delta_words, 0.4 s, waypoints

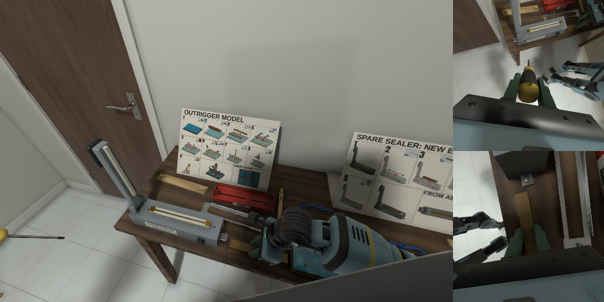R 89 622 236, -40 91 10, 25 0 97, 25. L -436 290 131, 33 88 34, 71 0 -71, 33. Base. Head -10 41. Camera 642, 0 66 75, 100 0 0

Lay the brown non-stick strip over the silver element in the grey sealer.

R left 3 up 53 away 1 close 25 L right 0 close 33 B500500500 E500500
